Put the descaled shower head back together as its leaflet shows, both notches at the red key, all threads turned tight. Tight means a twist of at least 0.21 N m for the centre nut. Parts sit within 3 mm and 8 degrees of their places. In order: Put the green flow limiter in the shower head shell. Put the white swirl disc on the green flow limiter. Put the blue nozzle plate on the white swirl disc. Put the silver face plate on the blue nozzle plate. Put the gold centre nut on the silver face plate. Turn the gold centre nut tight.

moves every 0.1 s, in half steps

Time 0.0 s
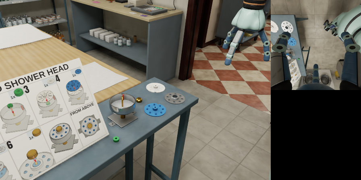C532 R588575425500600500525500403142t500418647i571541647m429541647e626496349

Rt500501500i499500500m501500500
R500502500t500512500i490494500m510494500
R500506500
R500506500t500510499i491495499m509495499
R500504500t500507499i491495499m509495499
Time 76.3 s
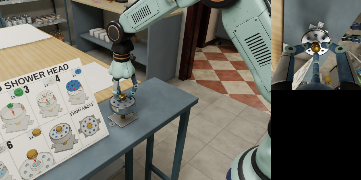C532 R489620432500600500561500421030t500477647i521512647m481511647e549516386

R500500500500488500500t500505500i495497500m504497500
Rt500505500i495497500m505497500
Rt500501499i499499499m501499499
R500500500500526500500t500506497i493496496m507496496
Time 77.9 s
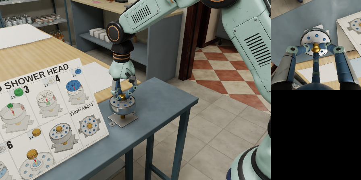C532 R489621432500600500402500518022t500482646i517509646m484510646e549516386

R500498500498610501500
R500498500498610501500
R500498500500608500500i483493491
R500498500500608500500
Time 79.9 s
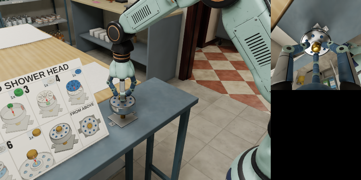C532 R489621432500600501590500457037t500473647i523514646m477513647e549516386

hold
R500500500500492500500
R500500500500450500500
R500500500500406500500
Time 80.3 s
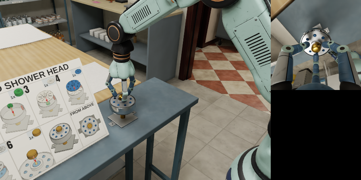C532 R489621432500600500599500483040t500472647i524514646m476514647e549516386

R500500500500388500500
R500500500500382500500
R500500500500384500500
R500500500500384500500
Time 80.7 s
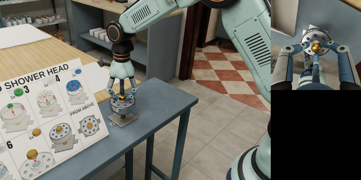C532 R489621432500600500575500566040t500472647i524514646m476514647e549516386

R500500500500382500500
R500500500500384500500
R500500500501384502500
R500500500501384502500
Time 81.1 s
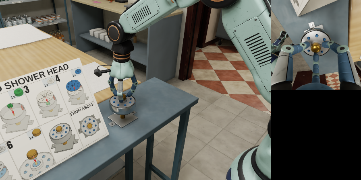C532 R489621432499600500496500600040t500472647i524514646m476514647e549516386

R500498500502382499500
R500500500502382499500
R500500500500384500500
R500500500500382500500
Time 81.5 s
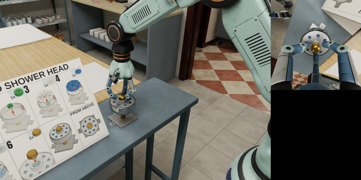C532 R489621432500600500419500559040t500472647i524514646m476514647e549516386

R500500500500382500500
R500500500500384500500
R500500500502382499500
R500500500502382499500
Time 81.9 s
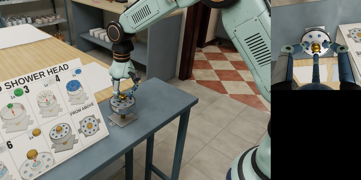C532 R489621432500600500403500474040t500472647i524514646m476514647e549516386

R500500500500384500500
R500500500500382500500
R500500500500384500500
R500500500500384500500
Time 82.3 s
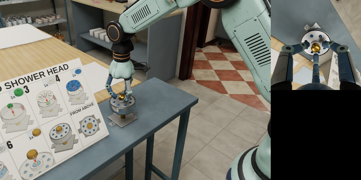C532 R489621432500600500460500408040t500472647i524514646m476514647e549516386

R500500500501382502500
R500500500503384501500t500505500i496498500m504497500
R500500500502384499500
R500500500500392500500t500505500i496498500m504497500
